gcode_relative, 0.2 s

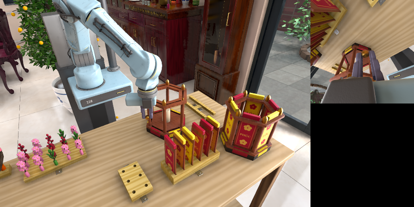R 609 99 188, 0 0 -100, -53 -85 0, 15. Camera 1103 -141 615, -72 39 -57, 50 87 -4

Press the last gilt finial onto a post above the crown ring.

G91 G1 X1.3 Y32.5 Z18.6 A-4.2 B-6.5 C-0.7 S0.0
